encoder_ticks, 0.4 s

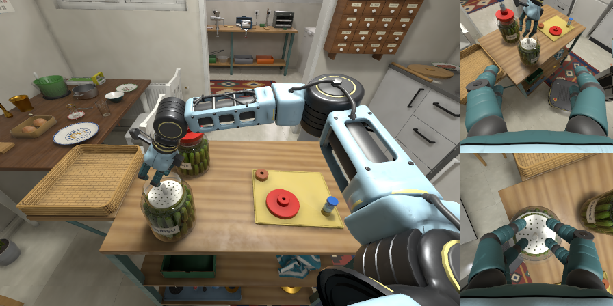R joints 103 35 -104 98 90 -58 114, 550 -40 245, 32 27 -91, 65 -76 0, 29, tips 19 -23 131, 19 22 131, -19 22 131, -19 -22 131. L joints 28 69 11 111 -57 95 -125, 405 286 427, 19 -77 -60, -96 -26 3, 112, tips 19 66 131, 19 -66 131, -19 -66 131, -19 66 131. Torso joints 762. Base. Head -31 41. Camera 128 -21 652, 64 -40 -66, -52 -86 1
3224,2443,863,3163,3077,1383,3347,29,19,-23,131,19,22,131,-19,22,131,-19,-22,131,2366,2828,2168,3312,1401,3125,630,112,19,66,131,19,-66,131,-19,-66,131,-19,66,131,762,0,0,2048,1694,2519

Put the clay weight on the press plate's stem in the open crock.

3267,2574,816,3254,3051,1375,3409,28,19,-22,131,19,23,132,-19,22,131,-19,-22,131,2370,2829,2165,3312,1402,3125,631,112,19,66,131,19,-66,131,-19,-66,131,-19,66,131,761,0,0,2048,1695,2519
